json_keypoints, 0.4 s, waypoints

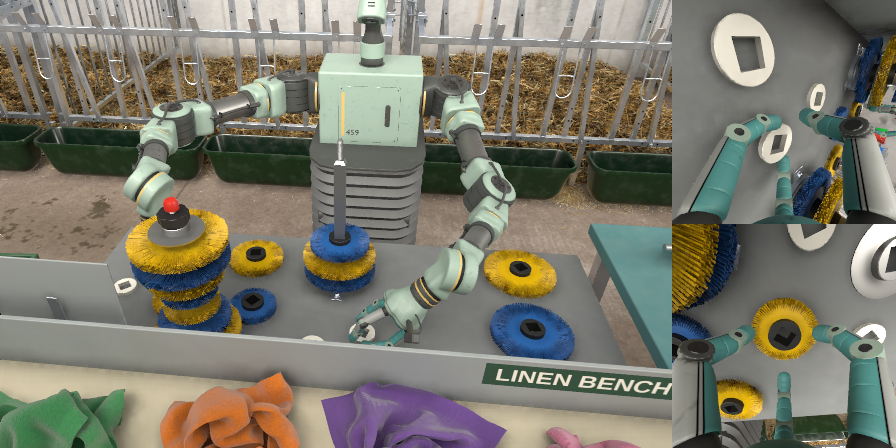R 598 -402 70, 0 0 -100, -62 -79 0, 74, tips 0 -45 147, 39 22 147, -39 23 147. L 682 27 25, 13 -70 -70, 51 -56 66, 51, tips 0 28 146, 9 -6 148, -53 -31 149. Base. Camera 1411 49 807, -82 -9 -57, -11 99 0
{"right": {"points": [598.1, -401.8, 189.6, 626.6, -364.8, 69.6, 568.9, -438.7, 69.7], "thumb": [0.0, -45.0, 146.9], "index": [38.9, 22.2, 147.0], "middle": [-38.8, 22.6, 146.5]}, "left": {"points": [666.4, 111.2, 108.7, 700.4, 7.0, 48.2, 664.0, 46.6, 1.5], "thumb": [0.0, 28.4, 146.4], "index": [9.3, -6.5, 148.0], "middle": [-52.9, -30.6, 148.5]}, "base": [0.0, 0.0, 0.000]}

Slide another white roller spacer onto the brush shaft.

{"right": {"points": [597.6, -401.8, 190.0, 626.3, -364.9, 70.0, 568.6, -438.8, 70.1], "thumb": [0.0, -45.1, 146.9], "index": [39.0, 21.9, 146.4], "middle": [-39.0, 22.8, 146.5]}, "left": {"points": [643.3, 115.2, 201.3, 681.7, 13.1, 140.8, 644.7, 48.8, 95.7], "thumb": [0.0, 28.2, 146.4], "index": [7.1, -6.0, 146.8], "middle": [-50.8, -30.0, 148.7]}}
